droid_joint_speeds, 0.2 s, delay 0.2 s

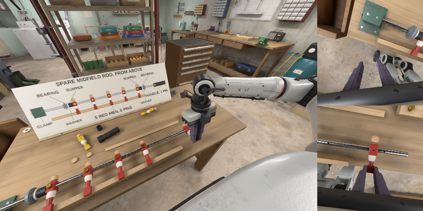R joints 85 71 -91 125 -86 94 54, 311 -301 915, -20 -2 -98, 0 -100 2, 21. L joints 105 104 -98 130 -83 102 55, 239 418 965, -12 -5 -99, 47 -88 -1, 42. Torso joints 376. Base. Head -25 42. Camera 146 -35 1352, 67 -31 -67, -42 -91 0

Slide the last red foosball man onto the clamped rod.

[0.05, -0.58, -0.05, -0.03, 0.04, -0.07, 0.55, 1.00, 0.00, 0.00, 0.00, 0.00, 0.00, 0.00, 0.00, 0.67, -0.001, 0.000, 0.000, 0.00, 0.00, 0.00]
